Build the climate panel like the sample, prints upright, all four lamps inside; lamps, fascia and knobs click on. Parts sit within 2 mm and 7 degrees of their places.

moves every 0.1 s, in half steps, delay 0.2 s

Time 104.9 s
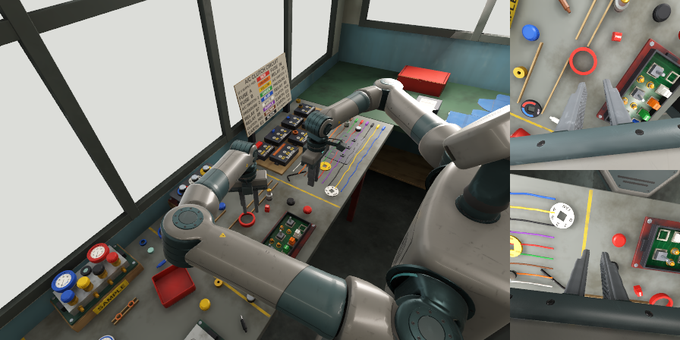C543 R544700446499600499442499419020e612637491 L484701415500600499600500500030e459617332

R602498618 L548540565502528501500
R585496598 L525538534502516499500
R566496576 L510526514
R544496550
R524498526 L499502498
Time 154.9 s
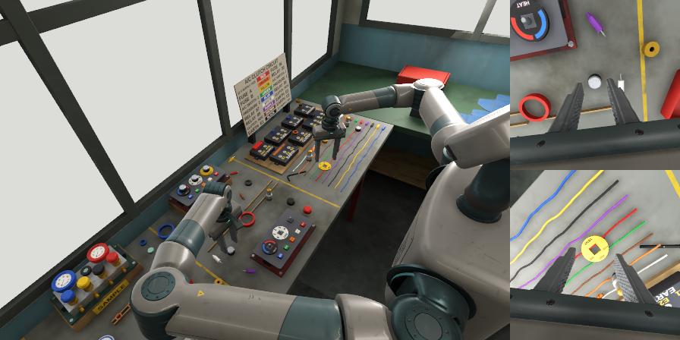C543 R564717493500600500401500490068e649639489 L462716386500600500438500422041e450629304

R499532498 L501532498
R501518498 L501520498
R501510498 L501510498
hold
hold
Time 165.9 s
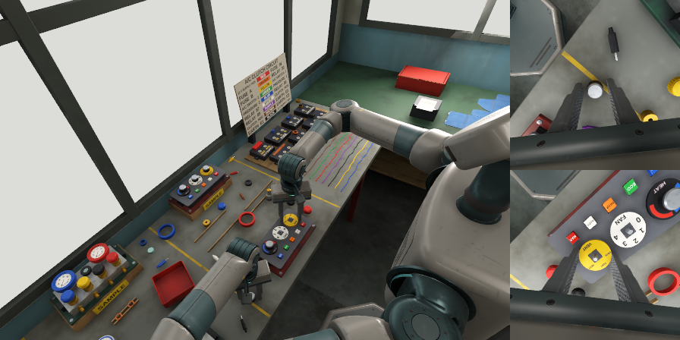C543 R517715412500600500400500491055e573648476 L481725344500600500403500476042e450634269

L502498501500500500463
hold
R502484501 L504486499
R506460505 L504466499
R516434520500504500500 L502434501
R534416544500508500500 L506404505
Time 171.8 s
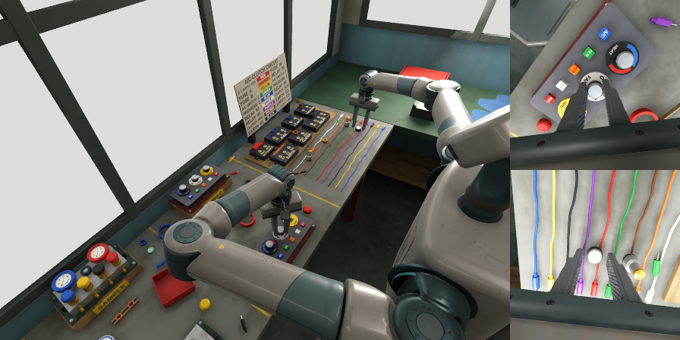C543 R619723559499600500419500559042e661640486 L508713397500600500403500476027e457628330

hold
L501520496
L501510496
L501500496
L501492496
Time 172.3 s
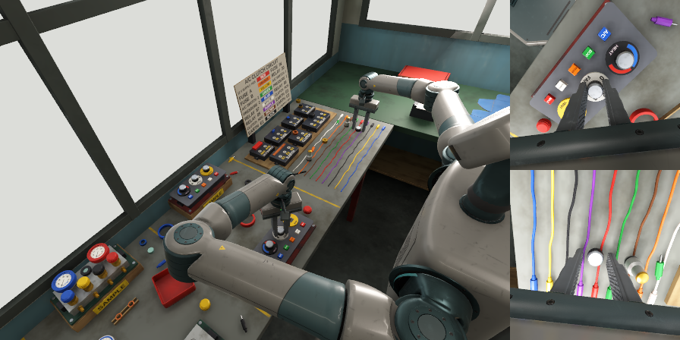C543 R619725559499600500419499559042e660640486 L507713397500600501403500476027e457628330

hold
hold
hold
hold
hold
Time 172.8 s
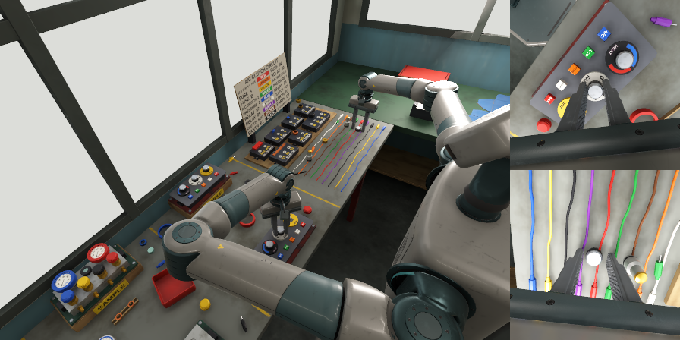C543 R619725559499600500419500559042e661640486 L507713397500600500403500476027e457628330

hold
R501498498500500500460 L501496498500500500515
R501498498500500500460
R501496498500500500470
hold
hold
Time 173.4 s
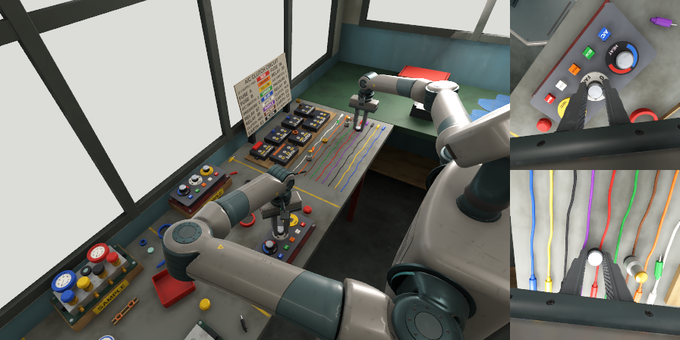C543 R619725559499600500419500559027e661640486 L507713397500600500403500476027e457628330

hold
hold
L499498496
R499484496 L496486495
R499462496 L491462490500498500500e497470490
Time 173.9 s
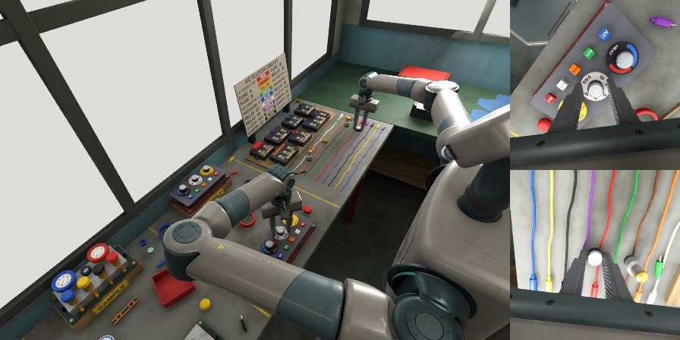C543 R619725559499600500419500559027e661640486 L508712396500600500403500476042e457627330

R498426494 L472442477500492500500
R497392488 L441432455500480500500
R482378466 L409442431500470500500
R457382433 L378462413500462500500
R434410398 L362482401500458500500
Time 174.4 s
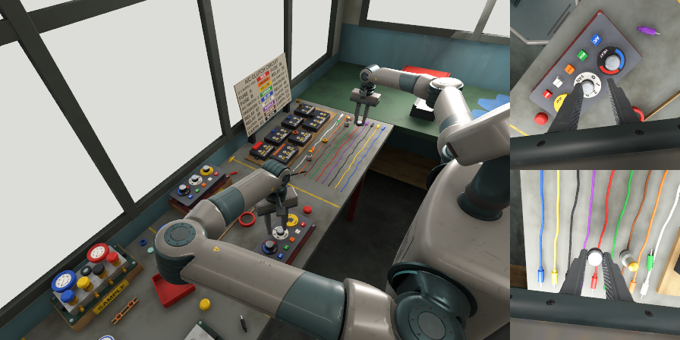C543 R618714559499600500419499559027e662637486 L502704393500600500405500470042e456622325

R417444375 L355494397500456500500e476498351
R408474360e521494494 L354498395500456500500
R404492353e506496500 L354498395500456500500
R402496352 L354498395500456500500
R401500350 L352498396498454501500
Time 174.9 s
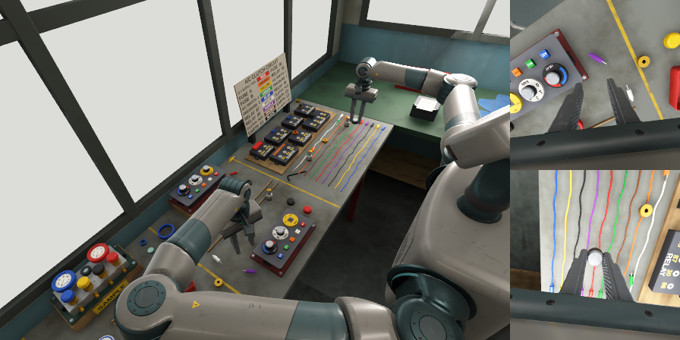C543 R604700538500600501419499559027e670633483 L474701374500600500417500444042e450620296

R399500351 L359500398498456501500
R399500351 L370498407499460502500
R401500350 L391498422501468502500
R401500350 L415498438501478502500
R401500350e414506528 L443500456e506502471
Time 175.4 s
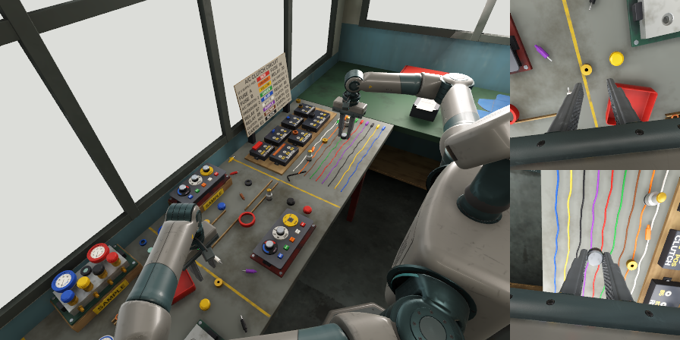C543 R584699509500600501420499559027e668633484 L446701354501600500438500422042e450622271

R401500350e402506529 L470500476e503494489
R402500352e388506529 Le500494500
R404500351e374506525
R404500353e362510520
R402498352e348510514 L501498498
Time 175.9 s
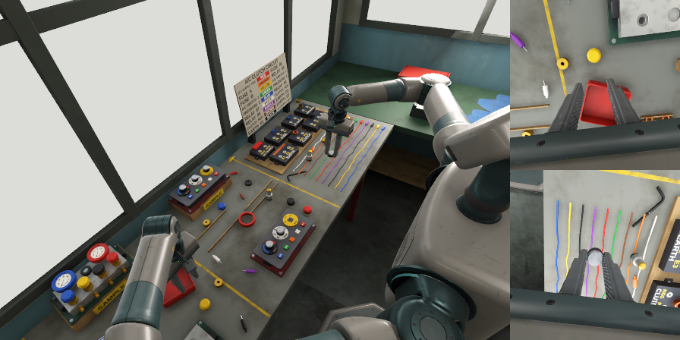C543 R564699480500600501420499559027e652634489 L436701347500600500443500418042e452622264

R402498354
R402498354
R404498353
R404498353
R404498353e322506461
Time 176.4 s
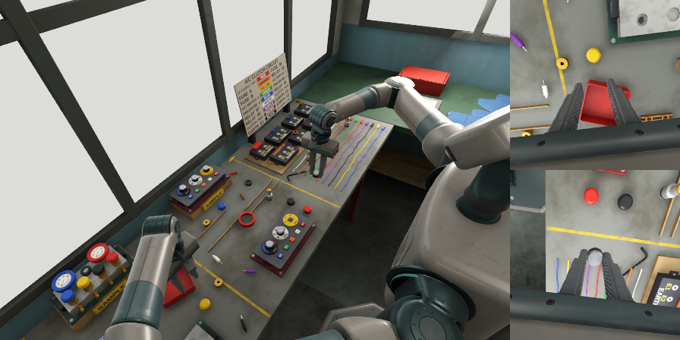C543 R544699451500600500420500559027e622636492 L436701347500600500443500418042e452622264

R404500353e324504450
R409508362
R419520374
R437532402
R458544435
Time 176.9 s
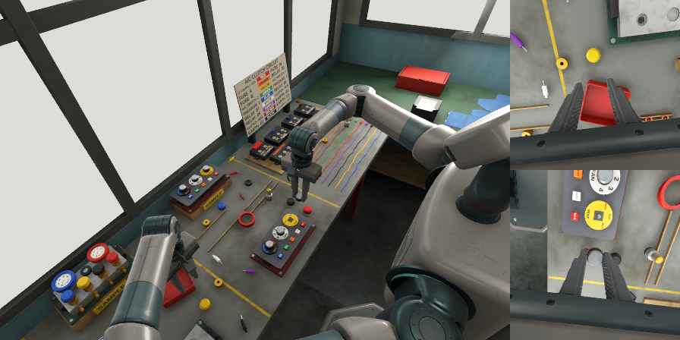C543 R525700422500600500420500559027e587638484 L436701347500600500443500418042e452622264

R479540465
R492526486
hold
R502502499
hold
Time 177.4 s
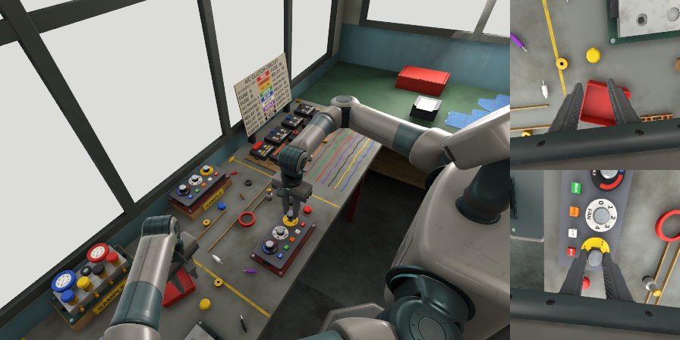C543 R517707411500600500420500559027e572643476 L436701347500600500443500418042e452622264

hold
hold
hold
R505500503 L505496503
R506500505 L506496505
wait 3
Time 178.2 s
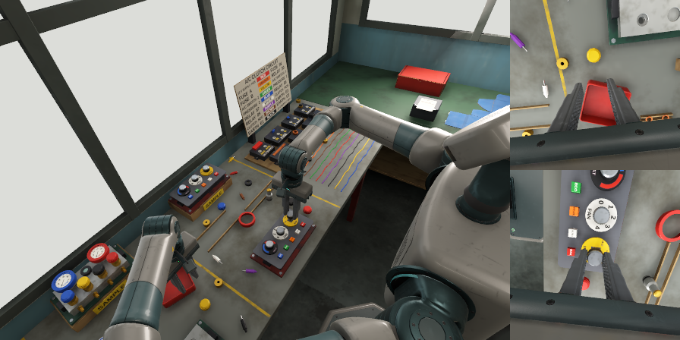C543 R518708411499600500419500559027e572643476 L436701347500600500443500418042e452621264

hold
R502504499
R502510499
R502514499
R502514501
R502514501
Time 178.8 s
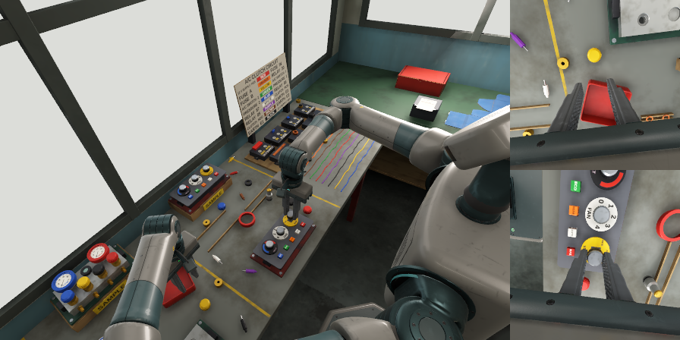C543 R518709411500600500419500559027e572644477 L436701347500600500443500418042e452621264

R504516499
R504520499
R502522499
R502524499
R504522499
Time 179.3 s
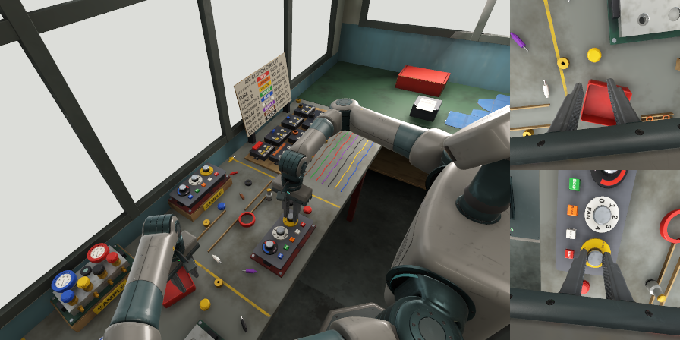C543 R518712411499600500420500559027e573646476 L436701347500600500443500418042e452621264

R504528501
R504532501
hold
hold
R504520501
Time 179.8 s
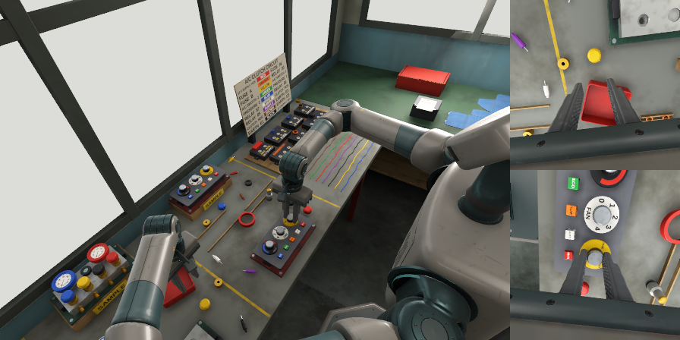C543 R518713411499600500419499559027e573647476 L437701347500600500443500418042e452621264

R504508501
R504498501
R504492501
R504490501
L504496499
hold
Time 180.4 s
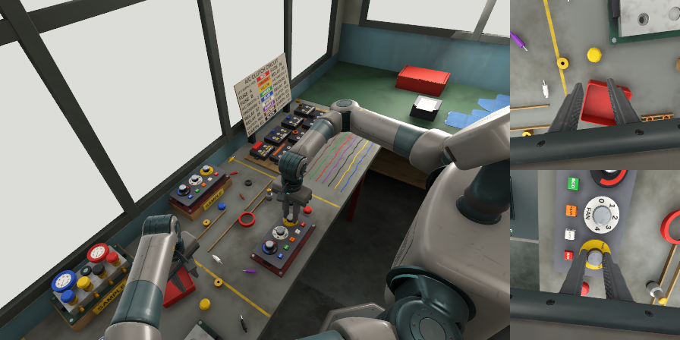C543 R517713411499600500419500559027e573647476 L436701348500600500443500418042e452622264

hold
hold
R504494499500500500515
hold
hold
hold
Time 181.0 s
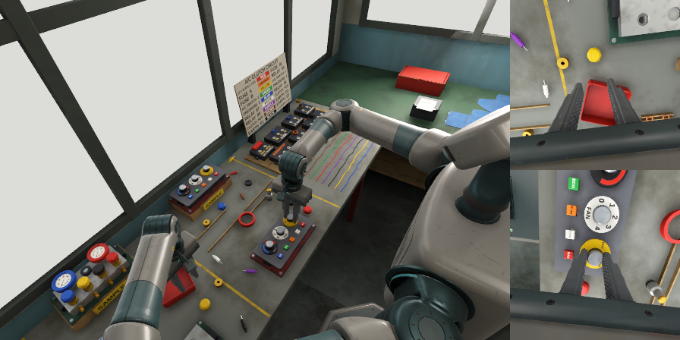C543 R518713411499600500419500559027e573647476 L436701347500600500443500418042e452621264

R502490501
R502474501
R507448504
R517424509
R537408518e525436520
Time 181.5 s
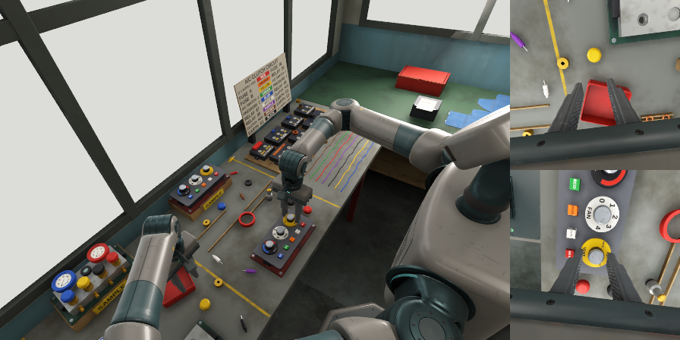C543 R518711411499600500419500559042e573646476 L436701347500600500443500418042e452621264

R555402532
R568408538
R573420541
R565434537
R552450528
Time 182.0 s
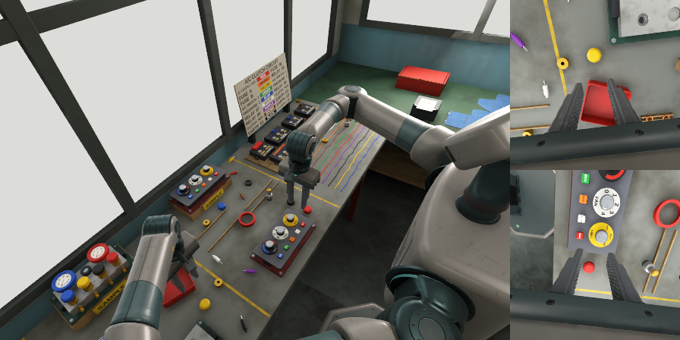C543 R525694415499600500420499559042e579634481 L436701347500600500443500418042e452622264

R535466519
R520482511
hold
hold
hold
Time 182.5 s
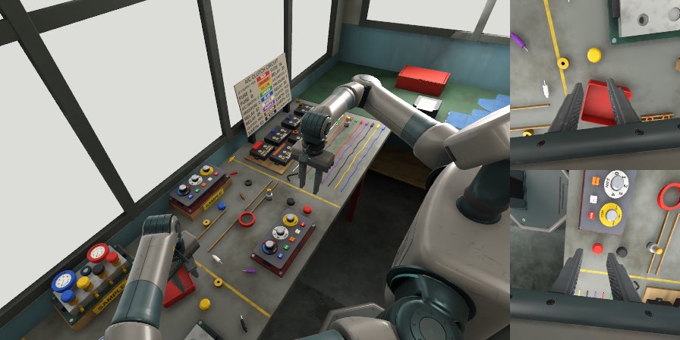C543 R534684421499600500420499559042e589629485 L436701347500600500443500418042e452622264

hold
hold
hold
hold
hold
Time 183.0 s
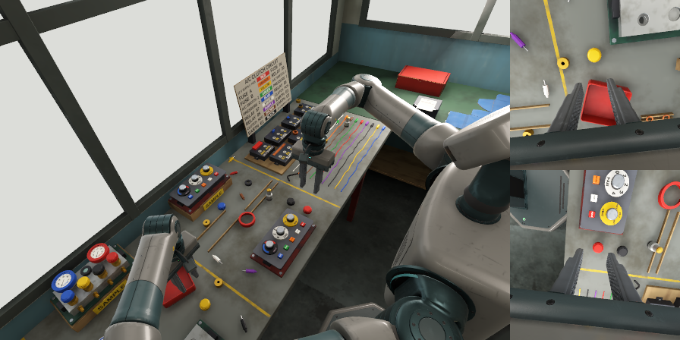C543 R534684421499600500419500559042e589628485 L436701348500600500443500418042e452622264

hold
hold
hold
hold
hold
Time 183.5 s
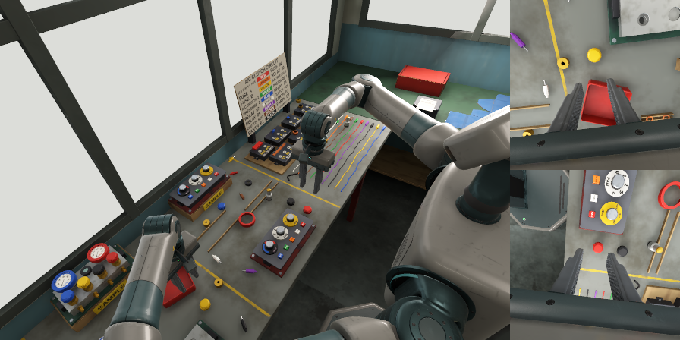C543 R534684421499600500419500559042e589628485 L436701348500600500443500418042e452622264

done
